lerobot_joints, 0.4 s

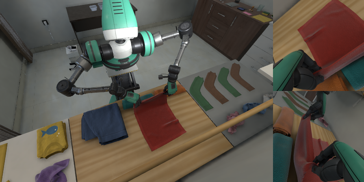R joints 69 53 -67 126 71 -50 7, 429 -10 940, 9 20 -98, 44 87 22, 0, tips 18 39 124, 23 57 127, 5 53 126, -12 47 121, -28 49 110. L joints -27 121 30 122 100 -58 52, 417 227 940, -42 -10 -90, -91 -1 42, 0, tips 14 -40 125, 21 -51 126, 3 -48 126, -12 -47 122, -28 -49 109. Torso joints 229. Base. Camera 894 -192 1738, -57 22 -80, 35 94 1
{"right_j1.pos": 69.4, "right_j2.pos": 52.7, "right_j3.pos": -66.8, "right_j4.pos": 125.6, "right_j5.pos": 71.1, "right_j6.pos": -50.1, "right_j7.pos": 6.6, "right_grip.pos": 0, "right_thumb_x.pos": 18.3, "right_thumb_y.pos": 39.3, "right_thumb_z.pos": 124.3, "right_index_x.pos": 22.9, "right_index_y.pos": 56.5, "right_index_z.pos": 127.4, "right_middle_x.pos": 4.6, "right_middle_y.pos": 52.6, "right_middle_z.pos": 125.9, "right_ring_x.pos": -12.3, "right_ring_y.pos": 47.2, "right_ring_z.pos": 121.3, "right_little_x.pos": -28.0, "right_little_y.pos": 48.8, "right_little_z.pos": 109.6, "left_j1.pos": -26.9, "left_j2.pos": 121.1, "left_j3.pos": 30.0, "left_j4.pos": 122.0, "left_j5.pos": 100.5, "left_j6.pos": -58.1, "left_j7.pos": 52.4, "left_grip.pos": 0, "left_thumb_x.pos": 14.5, "left_thumb_y.pos": -40.0, "left_thumb_z.pos": 124.6, "left_index_x.pos": 21.4, "left_index_y.pos": -51.1, "left_index_z.pos": 125.9, "left_middle_x.pos": 2.8, "left_middle_y.pos": -48.4, "left_middle_z.pos": 125.9, "left_ring_x.pos": -12.1, "left_ring_y.pos": -47.2, "left_ring_z.pos": 121.9, "left_little_x.pos": -27.7, "left_little_y.pos": -48.8, "left_little_z.pos": 109.4, "t1.pos": 228.9, "forward.pos": 0.0, "left.pos": 0.0, "turn_left.pos": 0.0}

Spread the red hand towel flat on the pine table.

{"right_j1.pos": 66.0, "right_j2.pos": 53.2, "right_j3.pos": -69.2, "right_j4.pos": 125.8, "right_j5.pos": 66.1, "right_j6.pos": -47.0, "right_j7.pos": 7.2, "right_grip.pos": 0, "right_thumb_x.pos": 19.7, "right_thumb_y.pos": 72.8, "right_thumb_z.pos": 106.2, "right_index_x.pos": 18.6, "right_index_y.pos": 30.7, "right_index_z.pos": 115.9, "right_middle_x.pos": 4.8, "right_middle_y.pos": 41.6, "right_middle_z.pos": 119.9, "right_ring_x.pos": -12.3, "right_ring_y.pos": 47.2, "right_ring_z.pos": 121.3, "right_little_x.pos": -27.9, "right_little_y.pos": 48.7, "right_little_z.pos": 109.6, "left_j1.pos": -30.0, "left_j2.pos": 122.5, "left_j3.pos": 27.4, "left_j4.pos": 122.3, "left_j5.pos": 98.0, "left_j6.pos": -53.7, "left_j7.pos": 53.7, "left_grip.pos": 0, "left_thumb_x.pos": 19.8, "left_thumb_y.pos": -76.4, "left_thumb_z.pos": 105.8, "left_index_x.pos": 19.2, "left_index_y.pos": -30.2, "left_index_z.pos": 115.9, "left_middle_x.pos": 4.7, "left_middle_y.pos": -36.7, "left_middle_z.pos": 119.6, "left_ring_x.pos": -12.1, "left_ring_y.pos": -47.1, "left_ring_z.pos": 122.0, "left_little_x.pos": -27.7, "left_little_y.pos": -48.7, "left_little_z.pos": 109.4, "t1.pos": 229.6, "forward.pos": 0.1, "left.pos": 0.0, "turn_left.pos": 0.0}
